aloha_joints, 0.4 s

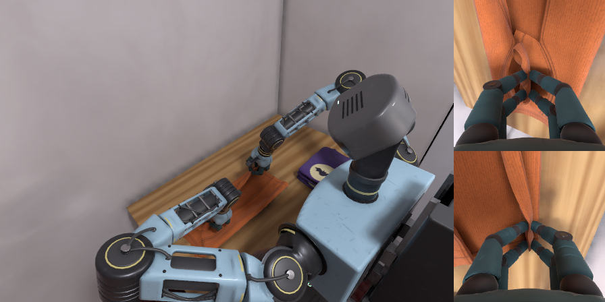R joints 119 33 -126 116 81 -57 81, 487 -107 24, 37 2 -93, 93 5 37, 0, tips 19 -8 131, 19 8 133, -19 8 133, -19 -9 131. L joints 122 57 -126 141 71 -69 89, 392 178 32, 37 2 -93, -93 -4 -37, 0, tips 19 6 131, 19 -10 132, -19 -11 132, -19 5 132. Torso joints 527. Base. Camera -58 407 737, 64 -44 -63, -62 -78 -9
[2.134, 0.987, -2.205, 2.468, 1.242, -1.213, 1.556, 0.00, 0.019, 0.006, 0.131, 0.019, -0.010, 0.132, -0.019, -0.011, 0.132, -0.019, 0.005, 0.132, 2.083, 0.570, -2.203, 2.023, 1.415, -0.995, 1.412, 0.00, 0.019, -0.008, 0.131, 0.019, 0.008, 0.133, -0.019, 0.008, 0.133, -0.019, -0.009, 0.131, 0.527, 0.000, 0.000, 0.000]

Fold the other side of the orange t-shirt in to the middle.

[2.133, 0.985, -2.193, 2.443, 1.310, -1.211, 1.514, 0.00, 0.019, -0.018, 0.115, 0.019, 0.027, 0.103, -0.019, 0.026, 0.105, -0.019, -0.029, 0.102, 2.077, 0.567, -2.189, 1.995, 1.484, -1.014, 1.355, 0.00, 0.019, 0.016, 0.115, 0.019, -0.029, 0.102, -0.019, -0.031, 0.102, -0.019, 0.027, 0.103, 0.527, 0.000, 0.000, 0.000]
